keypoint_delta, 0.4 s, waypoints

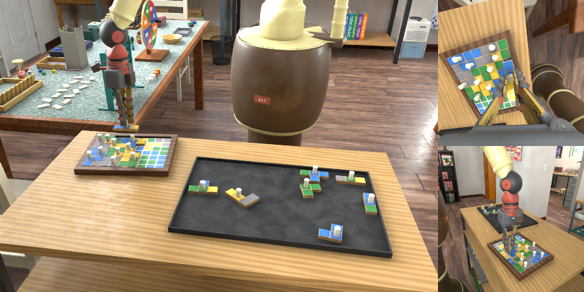R -307 576 1149, 0 100 -1, 28 1 96, 11. Camera 668, 0 51 86, 100 0 0

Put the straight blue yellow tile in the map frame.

R499531498504500511498500490
